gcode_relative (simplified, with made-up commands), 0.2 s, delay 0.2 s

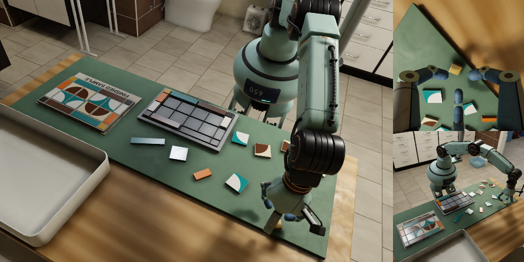R 634 179 891, -1 0 -100, 32 -95 0, 40, tips 0 -29 132, 24 14 133, -24 14 132. Base. Camera 1034 91 1516, -65 -23 -72, -42 90 9

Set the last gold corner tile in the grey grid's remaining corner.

G91 G1 X0.0 Y0.0 Z0.0 A0.3 B0.2 C0.0 S40.6
